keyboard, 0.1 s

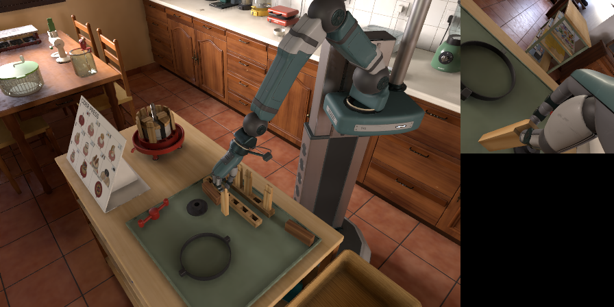R -36 739 736, -7 100 6, -84 -2 -55, 0, tips 16 36 124, 16 56 125, 7 44 67. Base. Camera 1715, -1 63 78, 100 2 0

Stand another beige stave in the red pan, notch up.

> f4
